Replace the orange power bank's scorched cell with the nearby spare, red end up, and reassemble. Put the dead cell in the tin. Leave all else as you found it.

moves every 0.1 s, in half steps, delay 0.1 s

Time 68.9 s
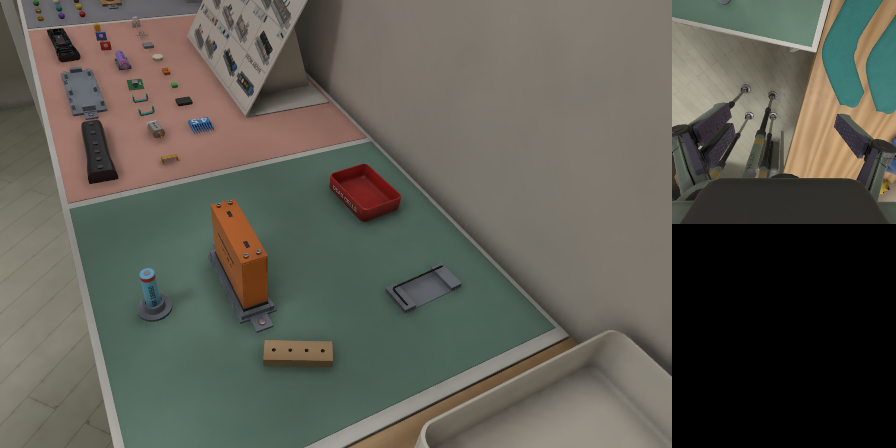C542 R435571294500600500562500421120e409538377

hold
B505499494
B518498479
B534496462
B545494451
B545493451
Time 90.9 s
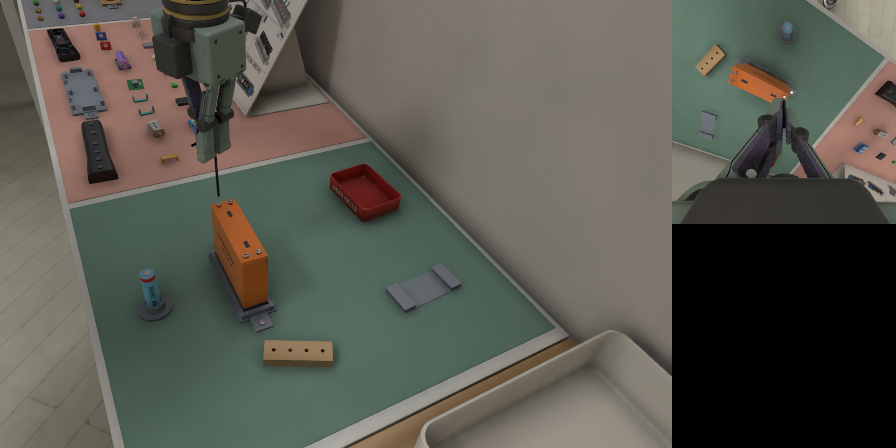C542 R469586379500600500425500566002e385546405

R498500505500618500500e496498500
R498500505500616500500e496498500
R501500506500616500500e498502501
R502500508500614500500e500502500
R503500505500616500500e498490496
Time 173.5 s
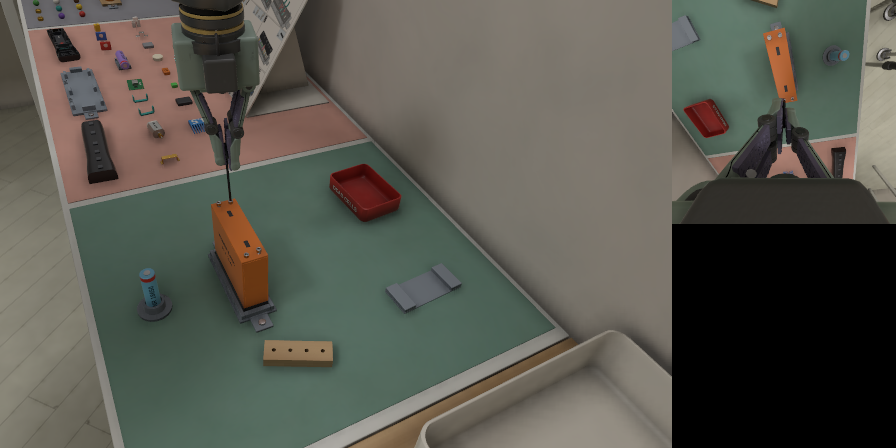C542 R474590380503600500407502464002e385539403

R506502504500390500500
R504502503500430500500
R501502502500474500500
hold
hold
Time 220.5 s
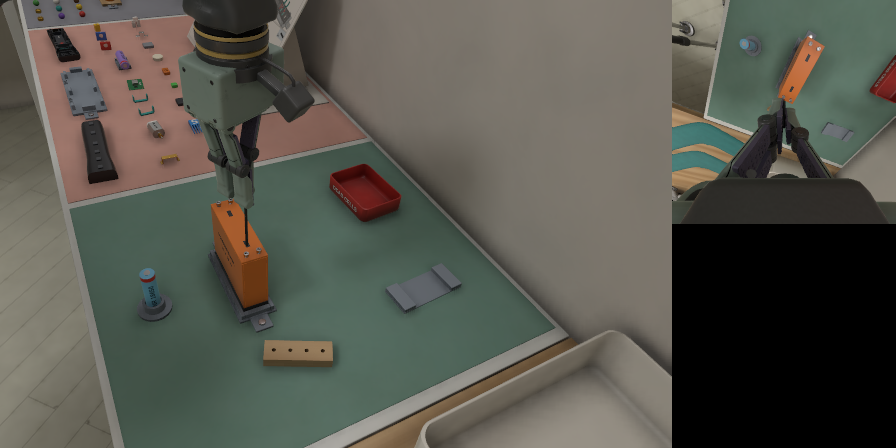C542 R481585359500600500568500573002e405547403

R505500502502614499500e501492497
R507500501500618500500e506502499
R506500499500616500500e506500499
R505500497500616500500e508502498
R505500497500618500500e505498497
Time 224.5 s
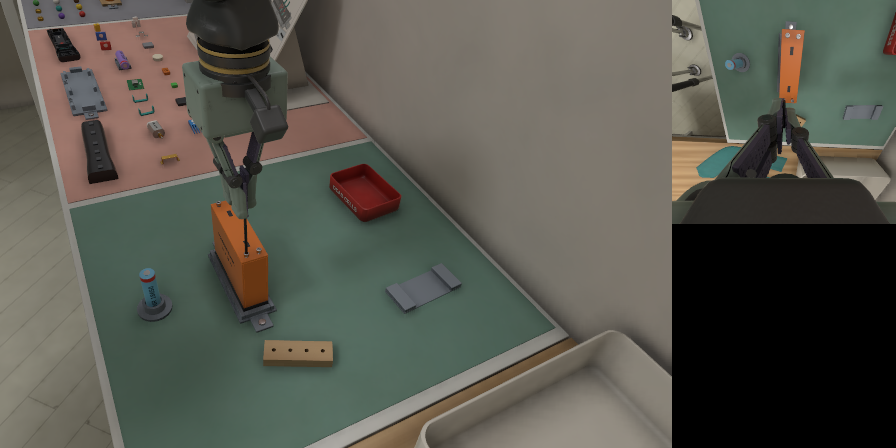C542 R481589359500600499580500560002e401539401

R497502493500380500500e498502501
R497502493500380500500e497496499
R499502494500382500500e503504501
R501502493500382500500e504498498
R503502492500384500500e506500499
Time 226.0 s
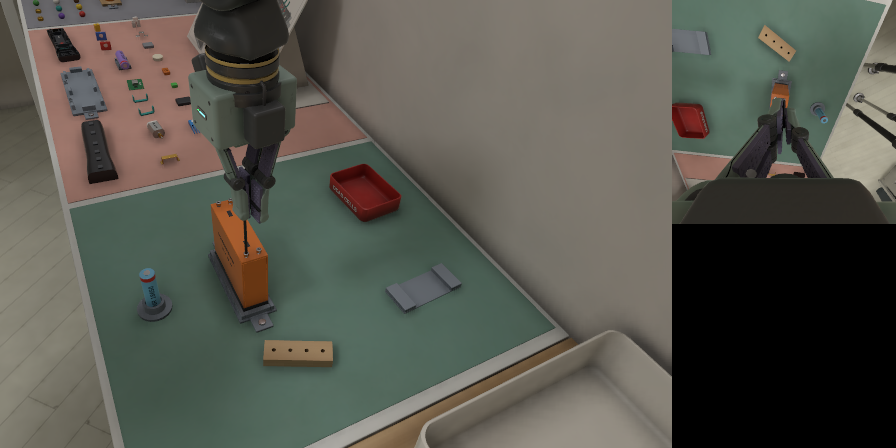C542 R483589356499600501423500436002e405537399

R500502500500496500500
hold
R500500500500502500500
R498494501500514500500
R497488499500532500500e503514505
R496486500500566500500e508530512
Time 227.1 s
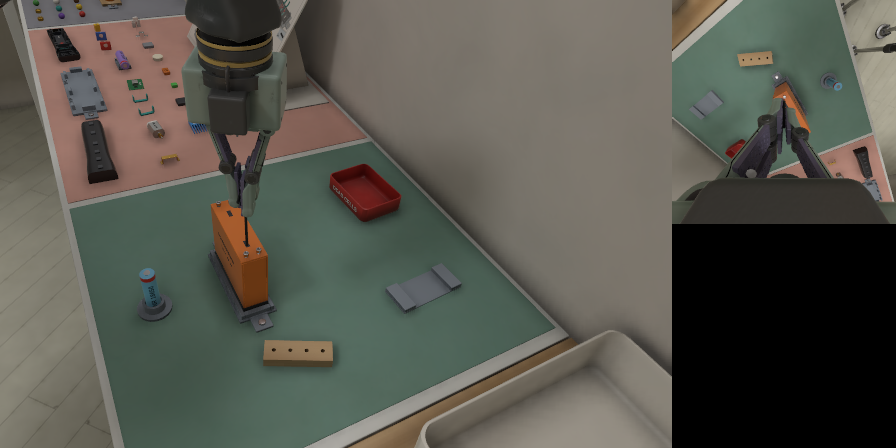C542 R482586356501600501401500516002e407546402

R495500504501618502500e494498501
R497500504500618500500e492498502
R496500506500618500500e492498502
R498500505500616500500e491494500
R499500507500616500500e496504502
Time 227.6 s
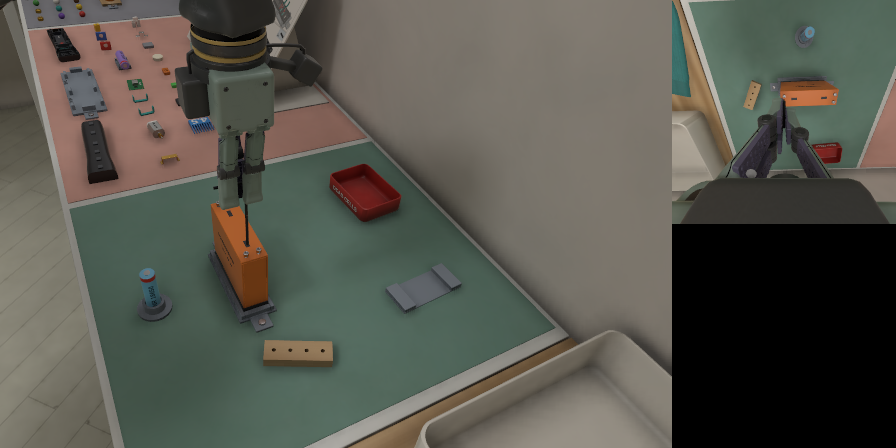C542 R481585357501600501467500594002e406546403

R501500506500616500500e498502501
R503500505500618500500e501504502
R504500505500616500500e499494498
R504500505500616500500e504504500
R504500505500618500500e504500498
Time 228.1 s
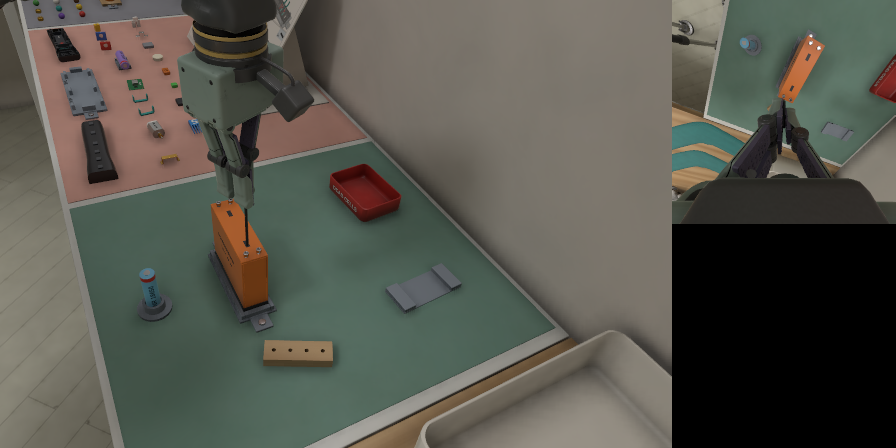C542 R481585359501600500568500573002e405546403

R507500501500614500500e505496497
R507500501500614500500e505496497
R506500499500618500500e508500498
R505500497502618499500e508502498
R505500496502616499500e508502498
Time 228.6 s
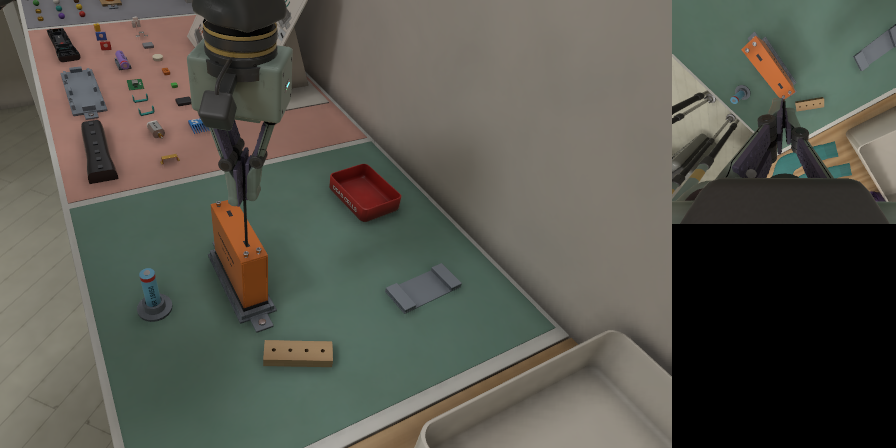C542 R483585359500600499597500474002e406546403

R505500496500616500500e505498497
R505500496500618500500e505498497
R502500495500610500500e504496498
R500500496500568500500
R499500498500526500500
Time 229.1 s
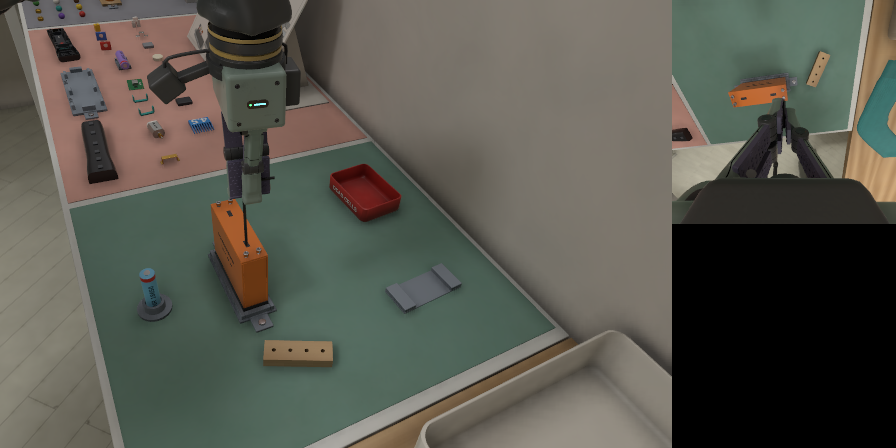C542 R484585358500600500525500403002e408546402

hold
hold
R500500500500500500500
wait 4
R499502503
R499506503497500499500
R498508501
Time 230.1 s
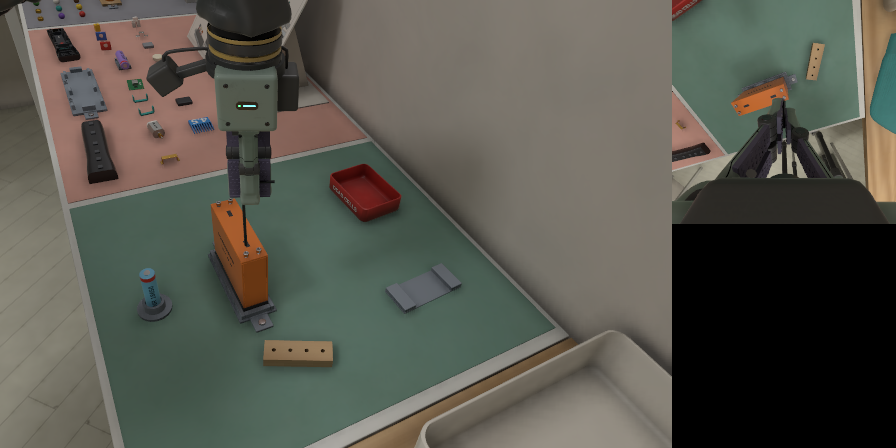C542 R484586358500600500514500401002e408546402

R500506500
R501506502
R501508502497500499500
R499508503
R498506501
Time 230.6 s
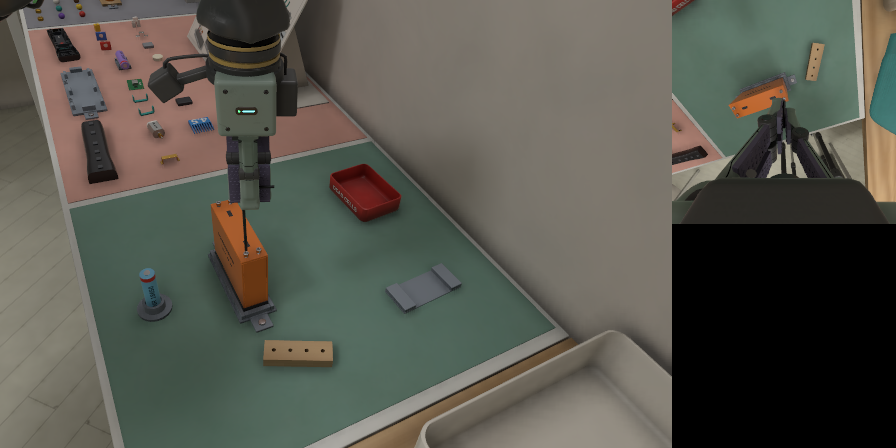C542 R484588358501600497514497401002e407548403

R500508500
R500508500
R500506500
hold
hold
R500502500500488500500
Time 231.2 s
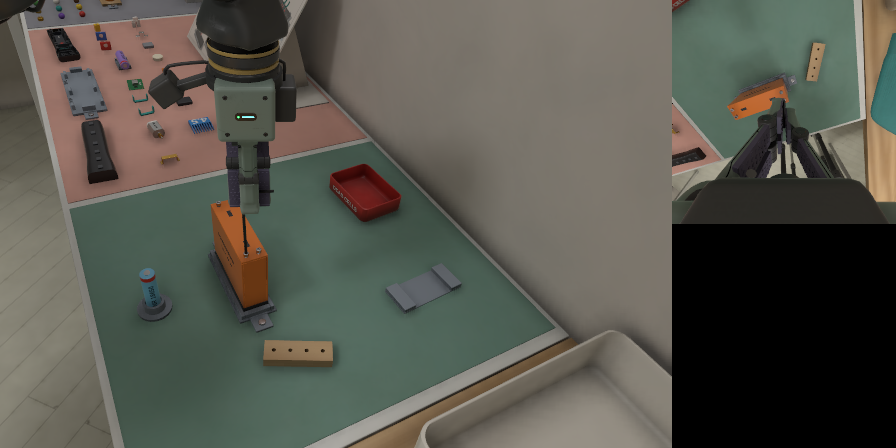C542 R484589358501600497514497401002e407549404

R499502503500472500500
R497502504500436500500e484472494
R497502504500402500500
R495502504500386500500
R495502503500382500500e483470493
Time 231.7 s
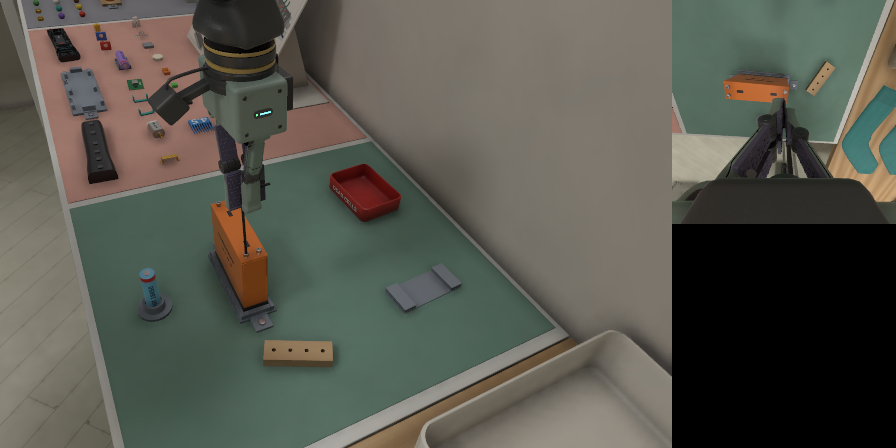C542 R483589359502600498564497423002e404544403

R494502501500384500500e488482494
R494500501500384500500e497498499
R495500498500382500500e497498499
R494502496500384500500e502500499
R496502495500384500500e504500500
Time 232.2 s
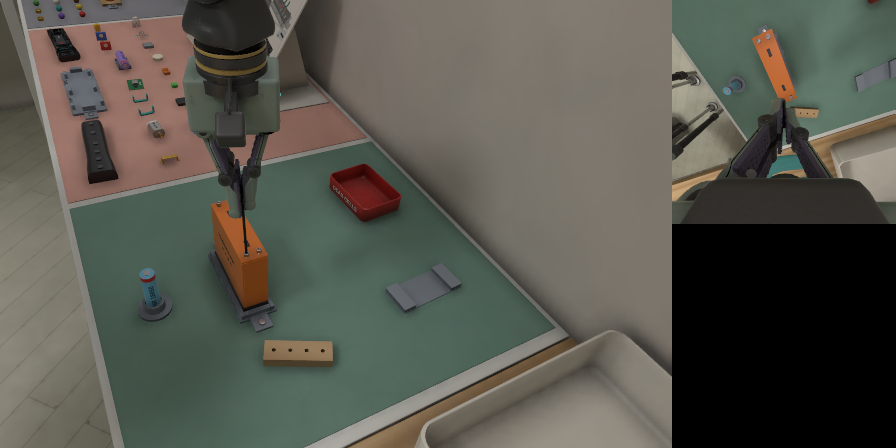C542 R481589359502600501598498520002e401540401

R497502495500382500500e504498500
R497502495500382500500e505494496
R499502494500382500500e505494496
R501502493500384500500e509502500
R502502495500384500500e510498497
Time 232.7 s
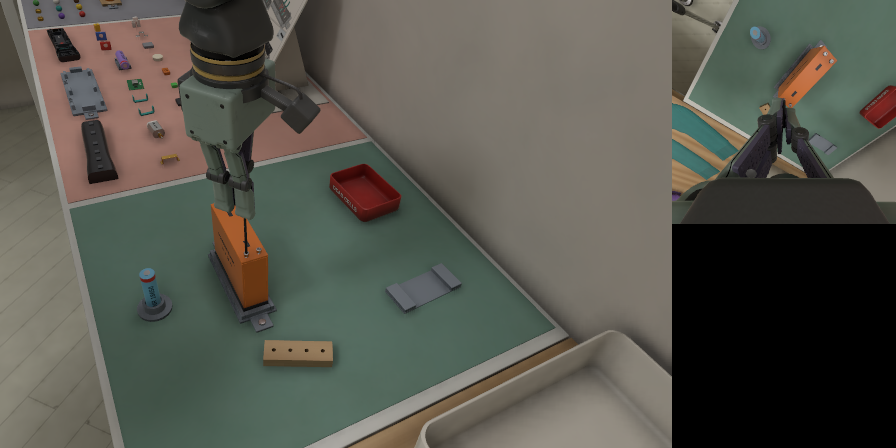C542 R481589358500600503527497596002e402538401

R504502494499384498500e509506500
R505502496500382500500e507496497
R505502497500384500500e508500498
R505502497500384500500e506502499
R508502498500382500500e506504499
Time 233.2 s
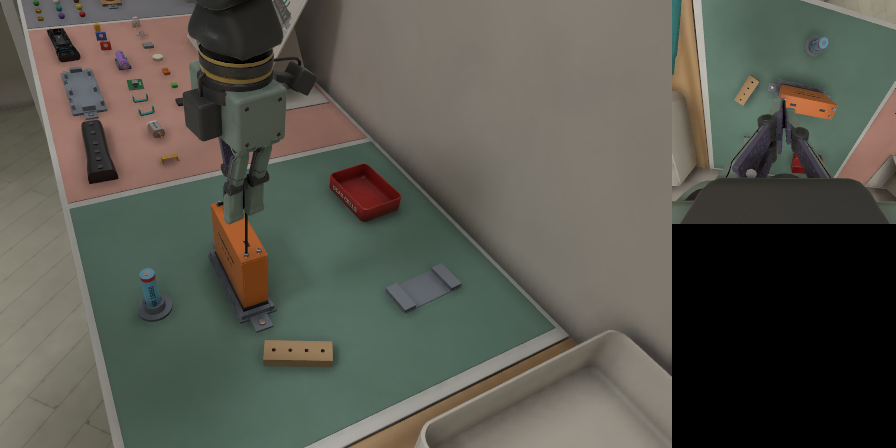C542 R482589356498600501428497569002e405538400

R507502501500382500500e504498498
R507502501502382499500e502500499
R506502504502384499500e496488495
R504502505500384500500e496496500
R503502507500392500500e493494499
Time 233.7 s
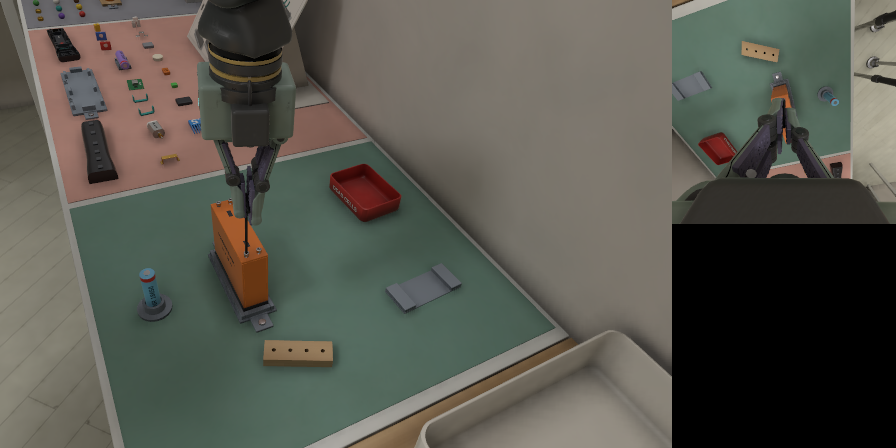C542 R483589356498600499405497468002e406537399

R503502505500430500500e495492498
R501502502
hold
R500502500500500500500
hold
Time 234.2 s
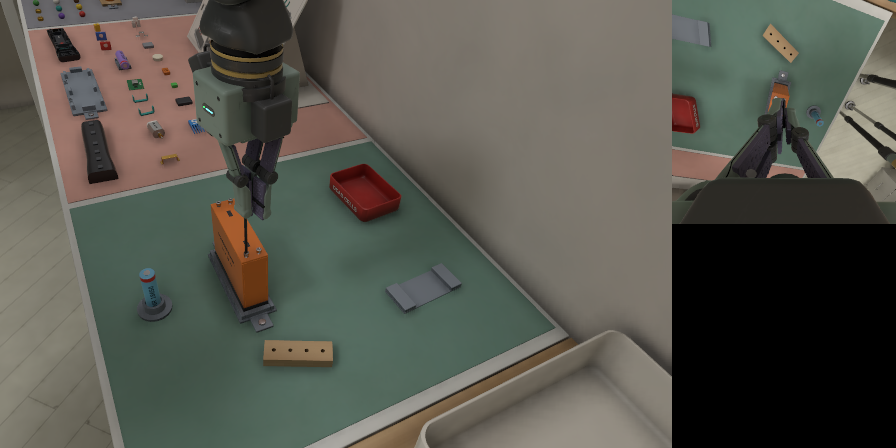C542 R484589357498600498426497432002e404536399

R500500500500502500500
R500494500500514500500
R499484498500526500500
R504474494502524499500
R509472487502518499500
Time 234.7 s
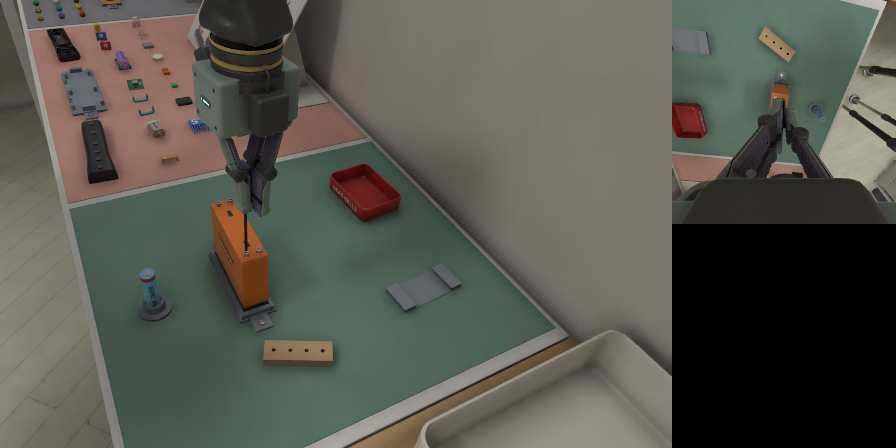C542 R484587357498600498419497441002e405537399

R523492469502520499500
R537522453502528499500
R546556440502536499500
R549576436502538499500
R539580448501532497500e562544490
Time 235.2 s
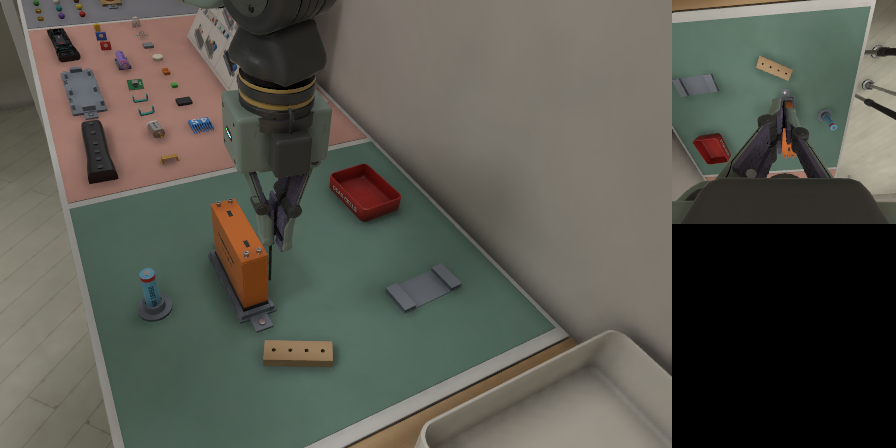C542 R492592346498600500407498463002e416538396

R528574462500524496500
R515558480498514496500
R505540493499506498500
R500520500
hold
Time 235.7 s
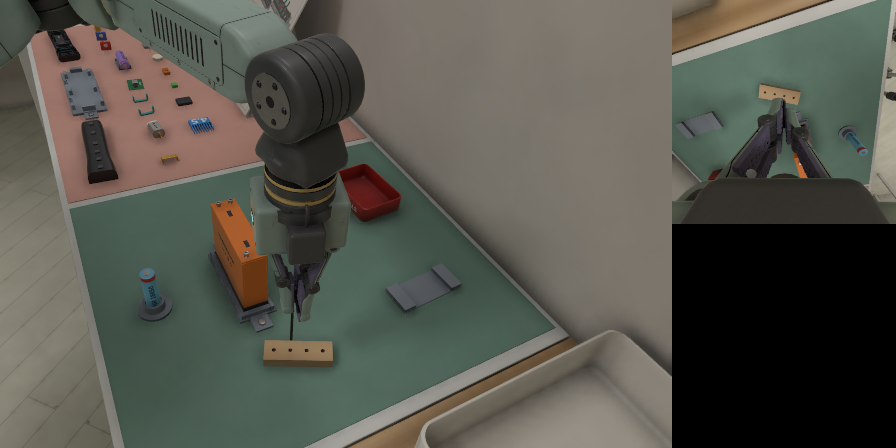C542 R498608339500600500402500478002e427546395

R498500501
hold
hold
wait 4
R500508500
R499516498499500498500
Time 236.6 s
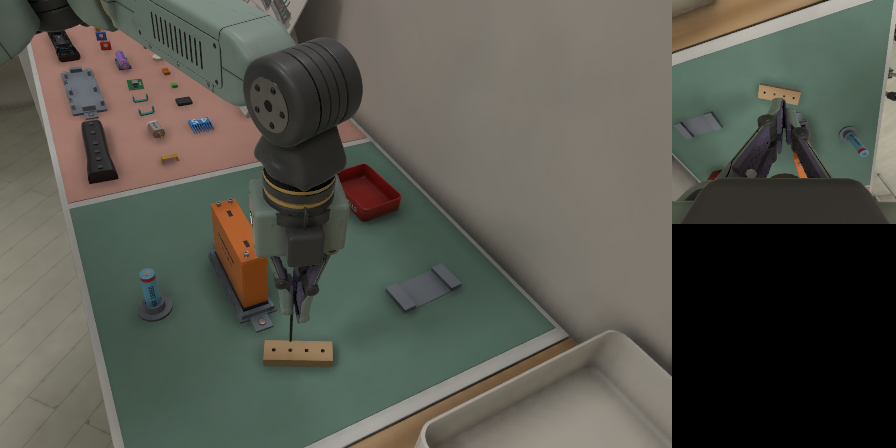C542 R497608339500600500402500478002e427547395

R499518498
R500516500
R500516500
R500512500
R500506500
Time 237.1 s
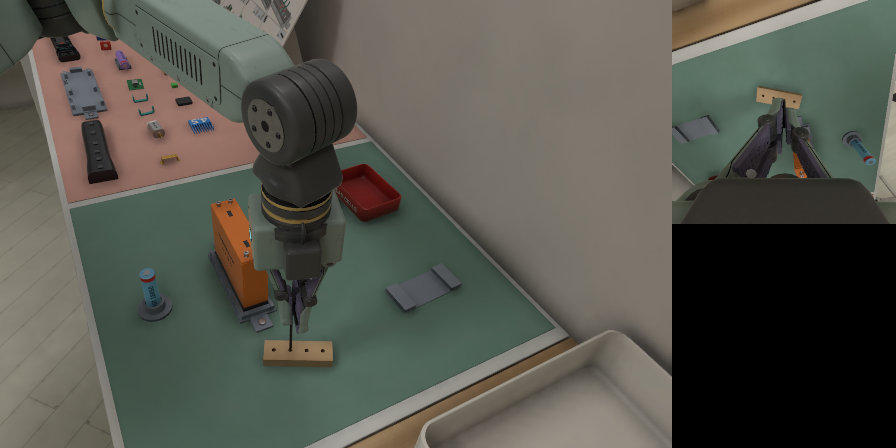C542 R497613339501600500402501478002e427549396

hold
hold
R500506500
R500510500
R500512500
R500510500
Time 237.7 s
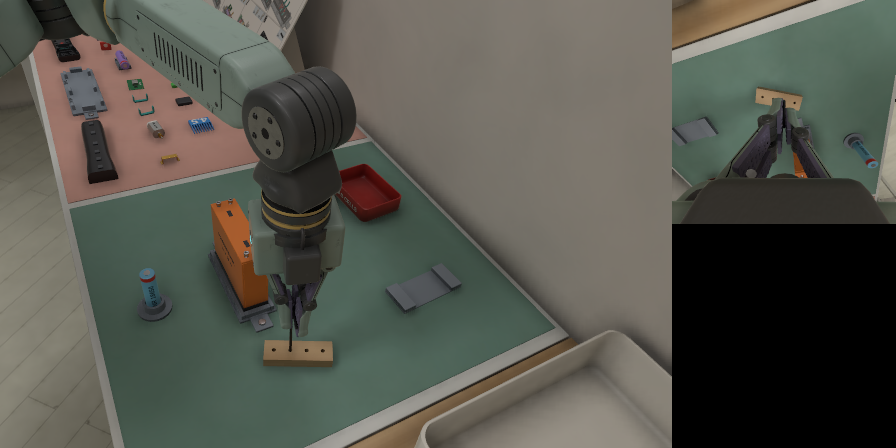C542 R497614339501600500402501478002e427549396

hold
hold
hold
R500500500500500500520
hold
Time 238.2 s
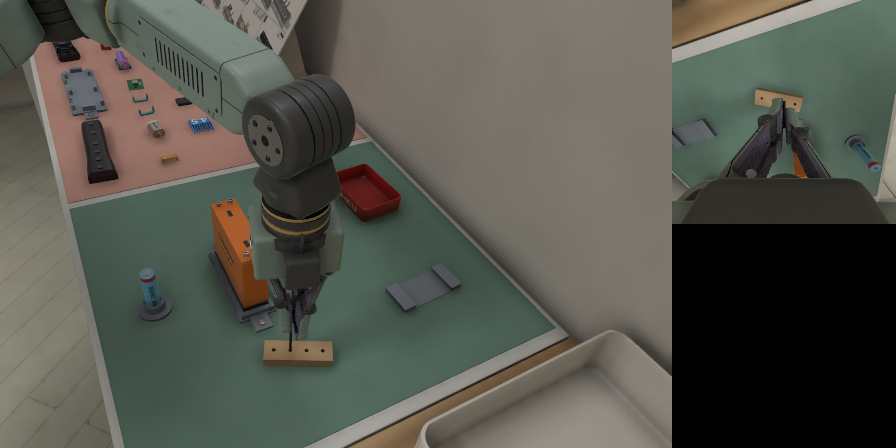C542 R497615339501600500402501478002e427550396

hold
hold
hold
hold
hold
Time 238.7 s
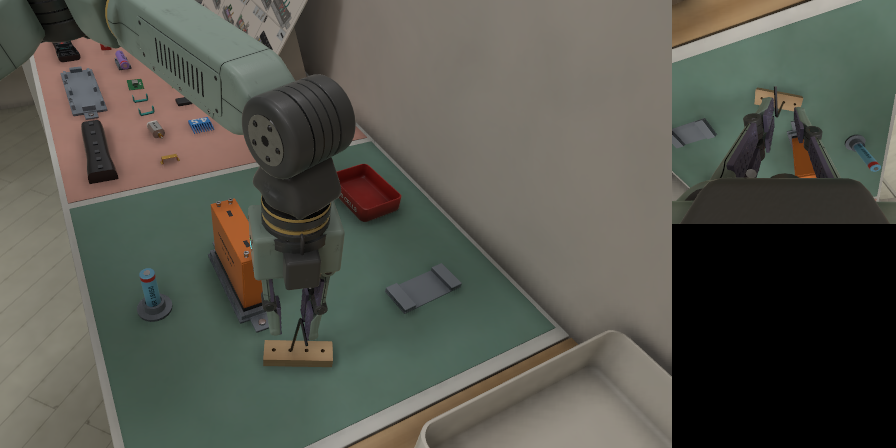C542 R497615339501600500402501478026e427550396

hold
R500482500
R498462501500500500527
R495446504500498500500
R491444513500494500500
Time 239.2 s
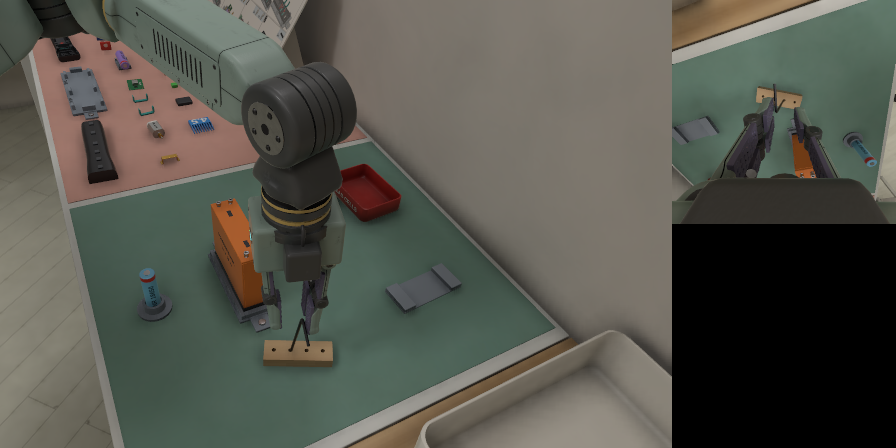C542 R497611339501600500402501478027e426548395

R477450540500488500500e460482513
R461462566501482502500e435492527
R446480586499476503500
R441496595500476500500
R445510589500480500500
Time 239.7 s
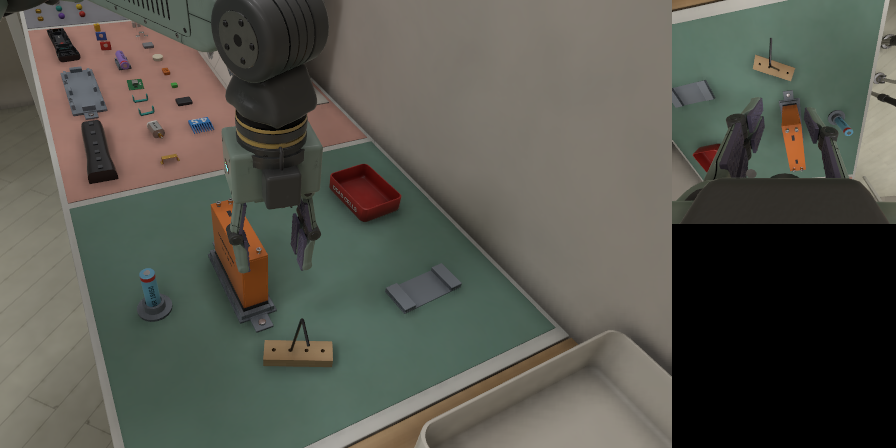C542 R489600352501600500406501465053e412544400

R454516575501484502500
R468518553501490502500
R482516531501496502500
R490510516
hold
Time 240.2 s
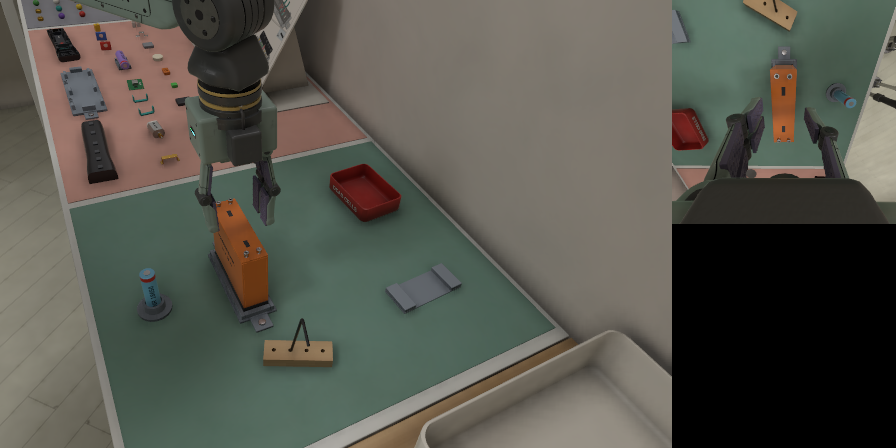C542 R478604369500600500411500454053e395546405

hold
hold
hold
R502518499
R502538499
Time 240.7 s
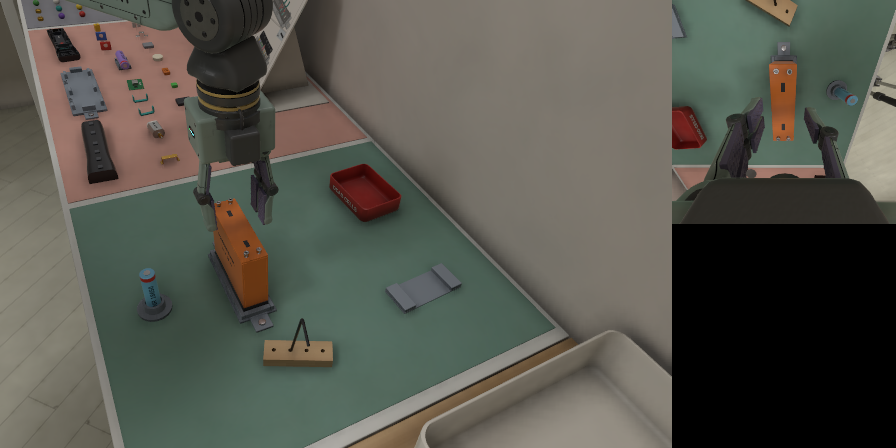C542 R478604370500600500411500454053e395546405

R501548502500498500500
R501548502
R500540500e503528507
R499528498e503522505
R500514500e501508502
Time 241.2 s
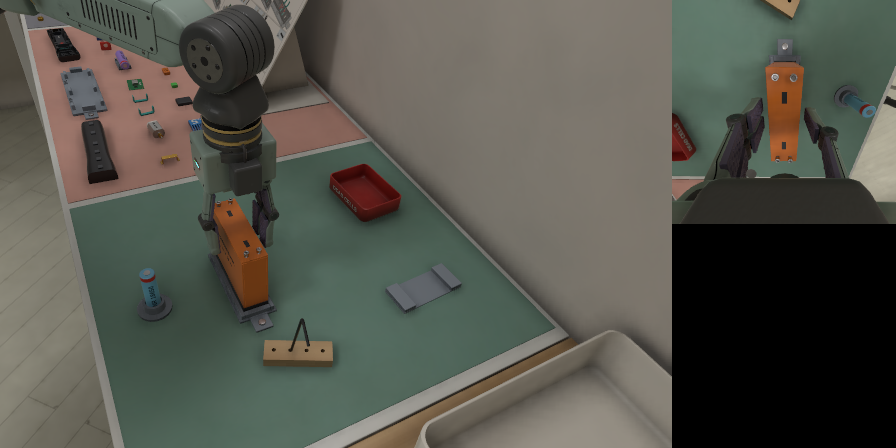C542 R478615370500600500412500453053e395551406

hold
hold
R500500500500500500460
R500500500500500500460
R500500500500500500460
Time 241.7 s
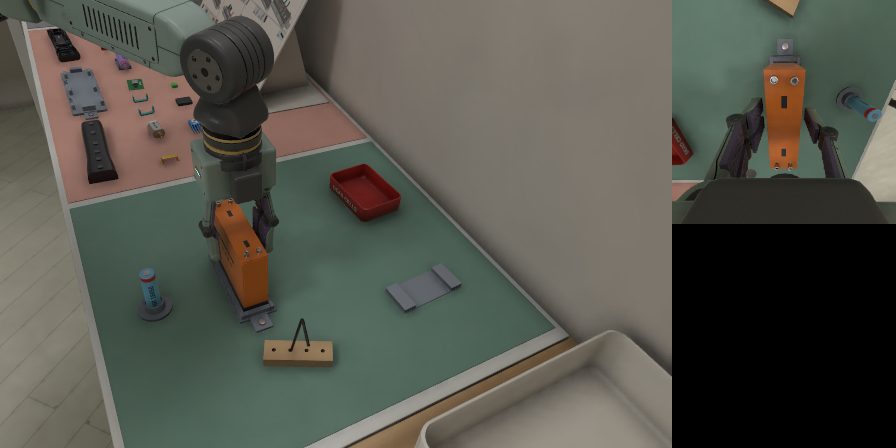C542 R478617370500600500412500453052e396552406

R500500500500500500460
R500500500500500500460
hold
hold
hold
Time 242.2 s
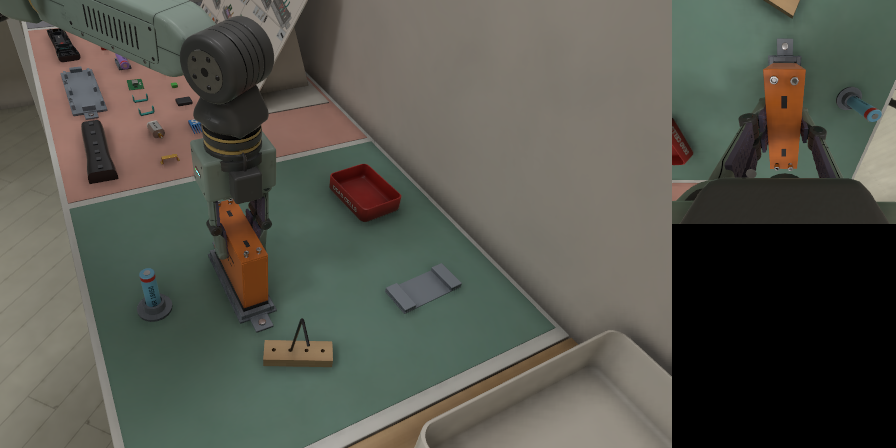C542 R478617370500600500412500453033e396552406

hold
hold
R500490500
R500478500
R500462500
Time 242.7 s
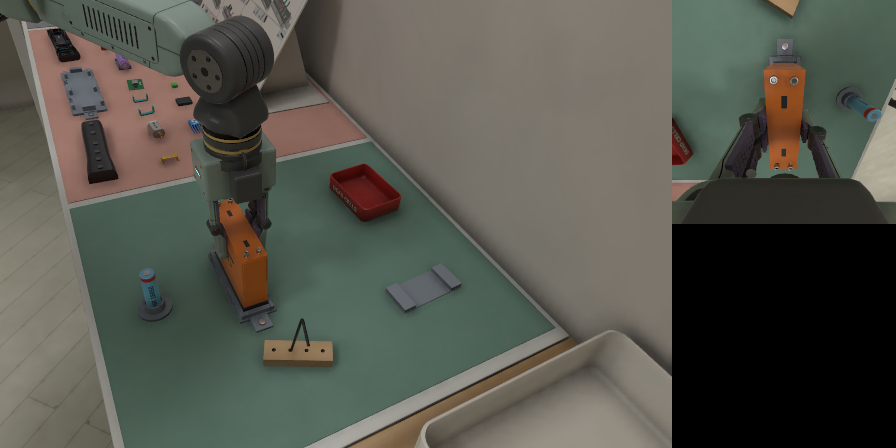C542 R478616370500600500412500453033e395552406

R500448500
R500442500
R500440500
R500440500
R502442499
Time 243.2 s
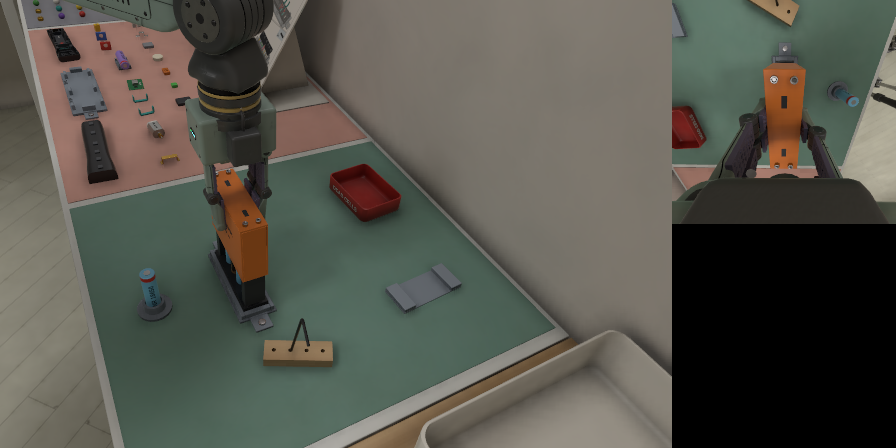C542 R478603370500600501412500453033e395545405

R505442502
R514446506
R530470517
R548496526e539510497
R562532532
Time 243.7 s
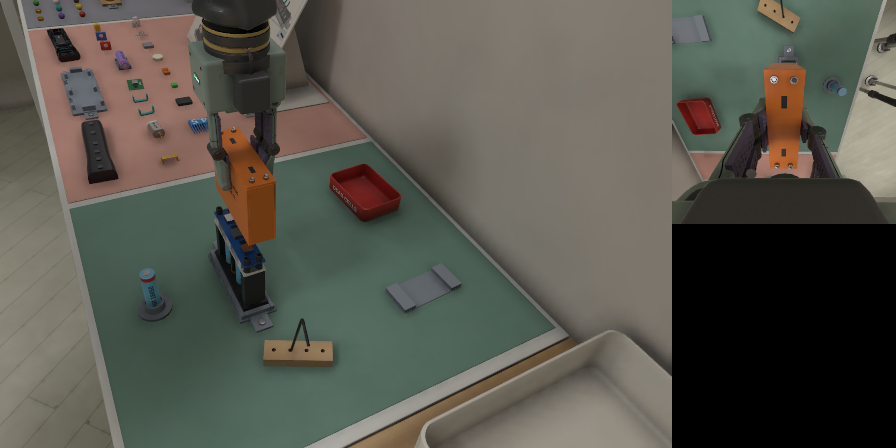C542 R481589372500600500412500453033e397539402

R568558536
R563578534
R553586528
R537586518
R520578510
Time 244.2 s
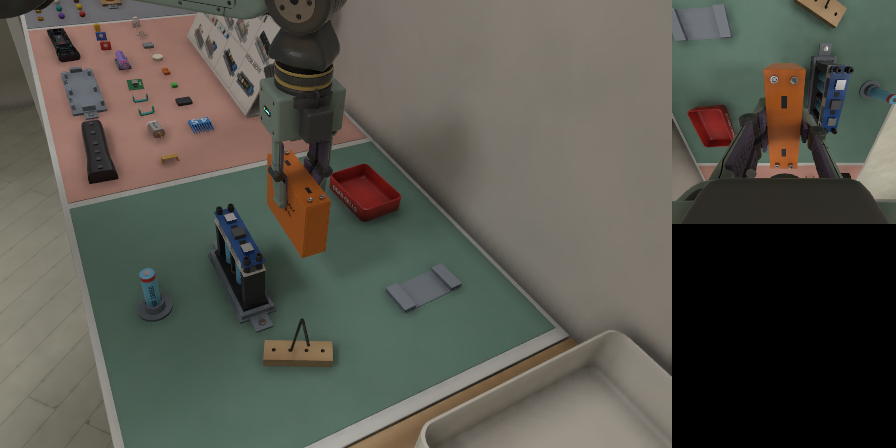C542 R497604380499600500412499453033e410548402

R507562505
R501548502
R502530499
R500520500
hold
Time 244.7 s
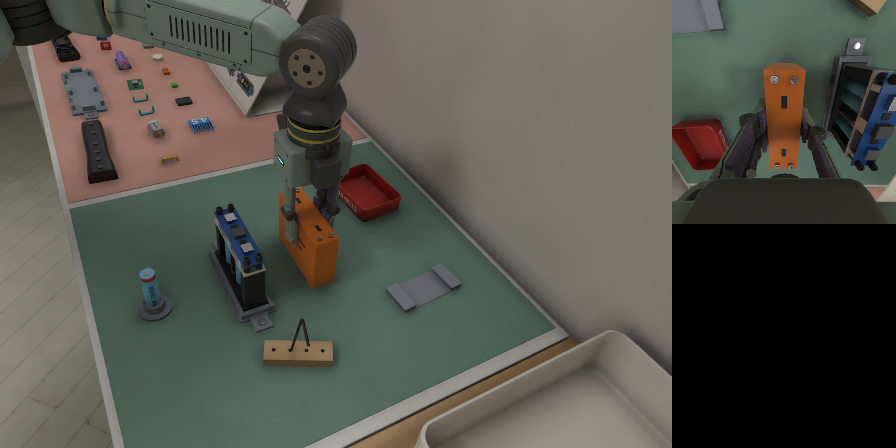C542 R500620382500600500412500453033e413556403

R500502500
hold
hold
R500500500500500500517
hold
hold
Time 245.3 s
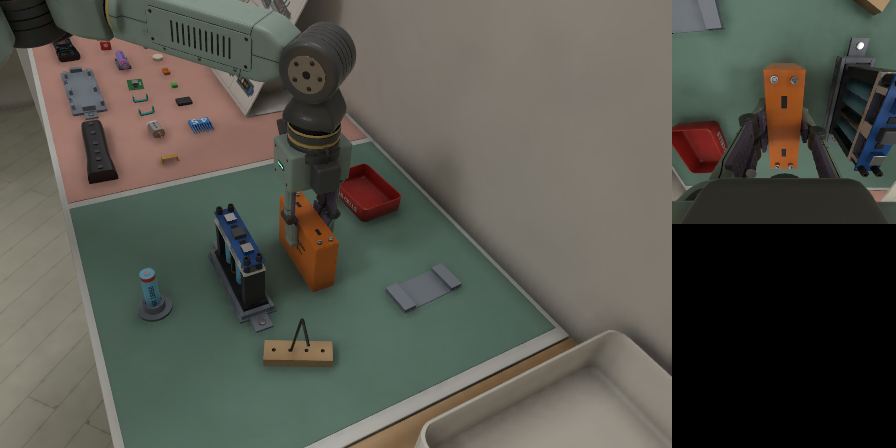C542 R500621382500600500412500453036e413556403

hold
hold
hold
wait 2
R500482500
R500464500
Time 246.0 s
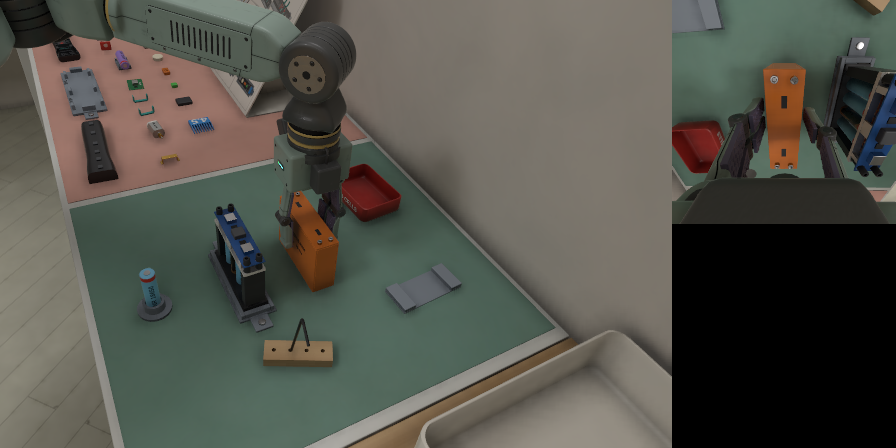C542 R500621382500600500412500453050e413556403

R500450500
R497444499498500501496
R488448494
R474458488500500500500e479486503
R450474475e460488508
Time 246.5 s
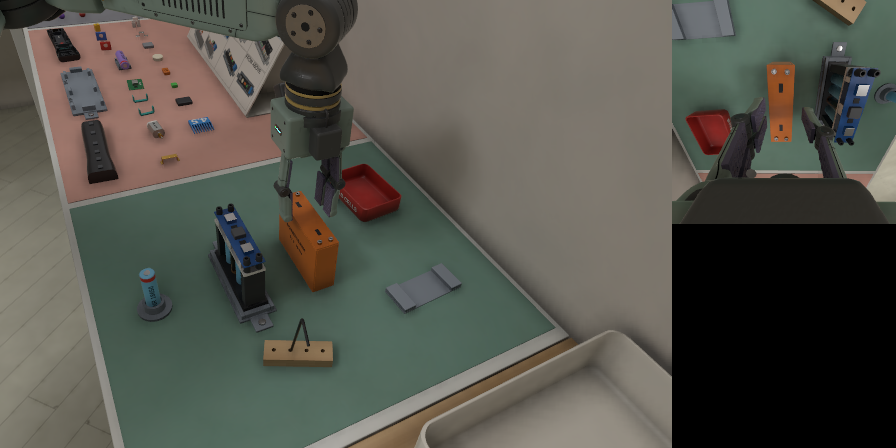C542 R499607381500600500412500453046e411550402

R431488462e445488511
R425496460
R432500464
R449502472
R466500481
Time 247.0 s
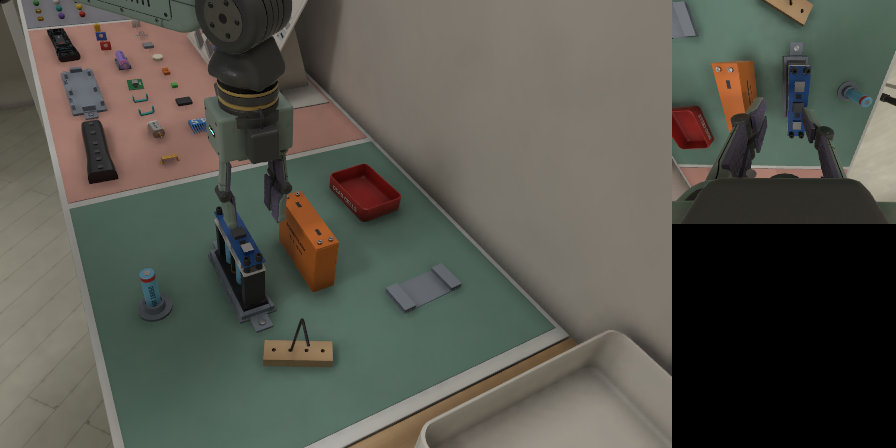C542 R481605372501600501412501453046e398547405

R482500491
hold
hold
hold
hold
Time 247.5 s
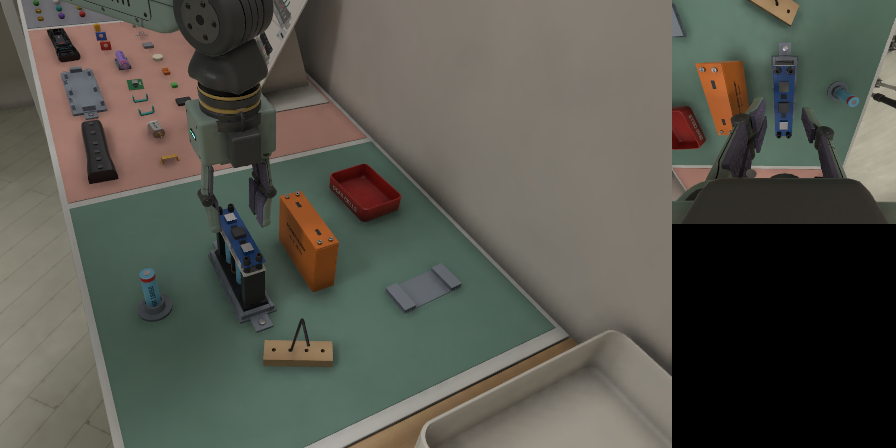C542 R478605370500600500412500453046e395546405

R500516500
R500532500
R502536499
R502530499
R500526500
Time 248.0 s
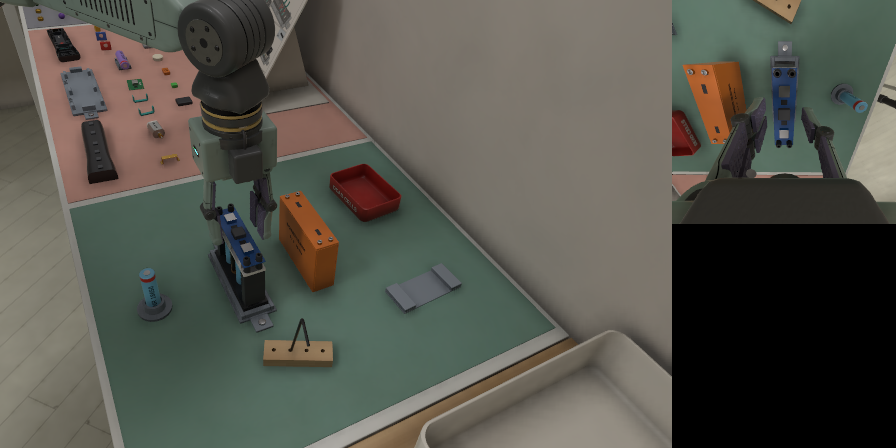C542 R478611370500600500412500453046e395549406

R500520500
R500512500
hold
hold
R500500500500500500476
hold
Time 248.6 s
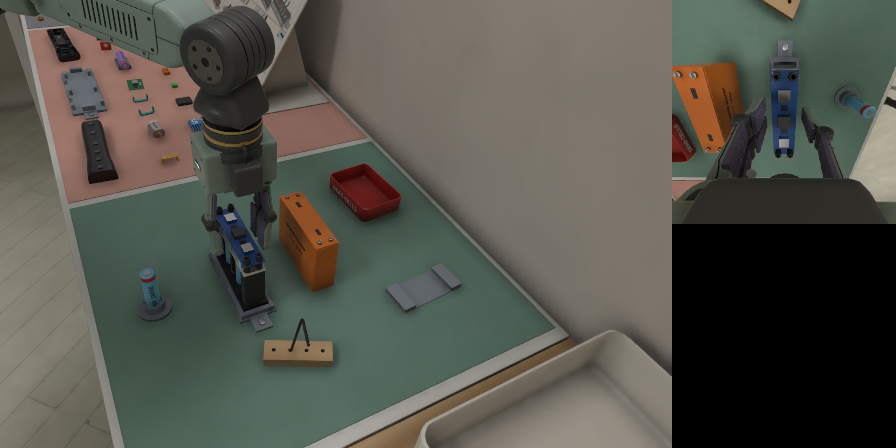C542 R478614370500600500412500453046e395551406

hold
hold
hold
hold
hold
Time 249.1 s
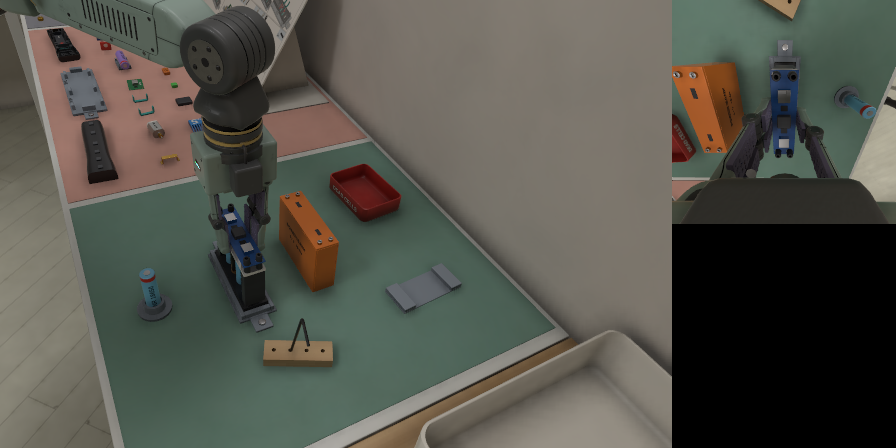C542 R478615370500600500412500453028e395551406

R500500500500500500493
R500500500500500500504
hold
hold
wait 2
R500492500
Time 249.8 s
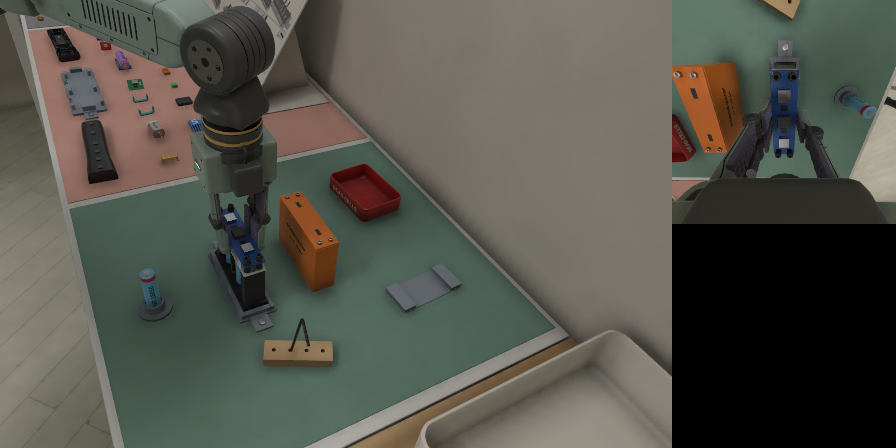C542 R478615370500600500412500453028e395551406

R500482500
R500466500
R498456501
R491452504
R478462509e478492500
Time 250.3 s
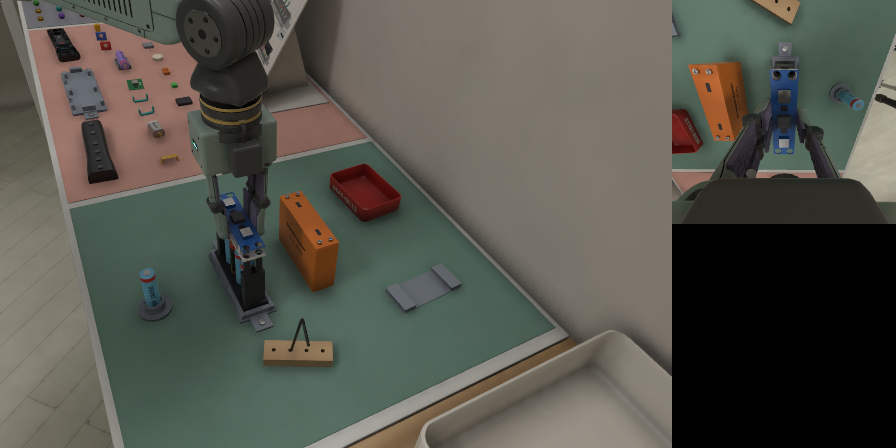C542 R478607370500600500412500453028e395547405

R455478517
R433496526
R419516530
R418530528
R421544529
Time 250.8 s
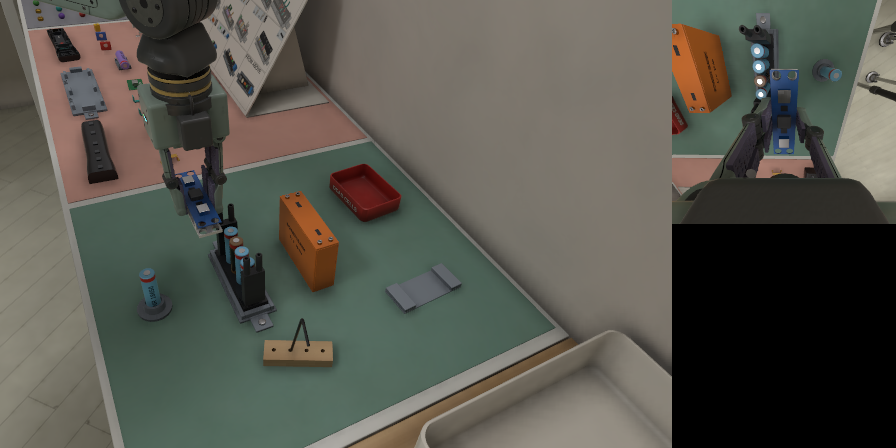C542 R462605376501600500412501453028e379548406

R426552527
R433564523
R445570520
R464568513e461542497
R483560506
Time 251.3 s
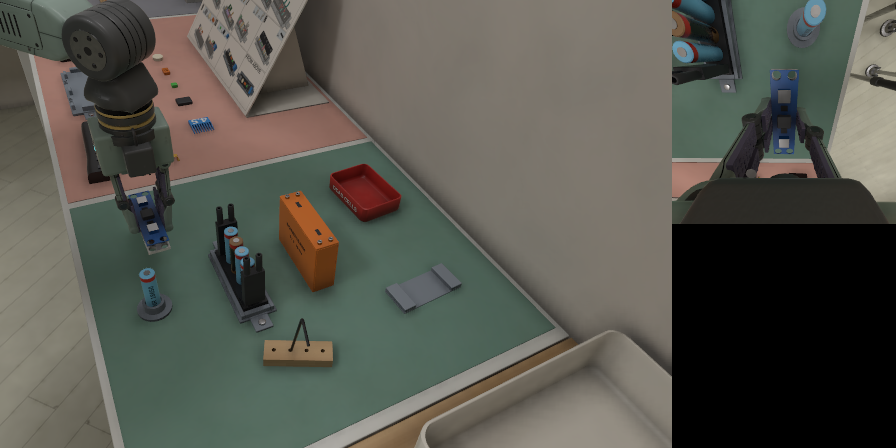C542 R445621382500600500412500453028e358556404

R495548503
R498536501
R500526500
R500516500
R500508500
